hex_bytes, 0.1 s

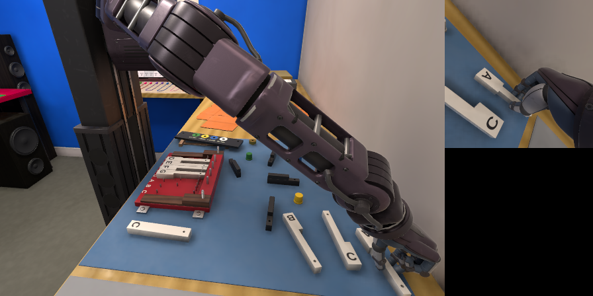R 268 354 261, 0 100 0, 100 0 1, 9, tips 13 27 105, 20 49 107, 5 49 106, -8 34 56, -18 33 50. Base. Camera 374, -1 46 89, 100 2 0

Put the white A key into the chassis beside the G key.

800800800800800800FFF7FF8127F7800800800800800800800800800800800800800800800
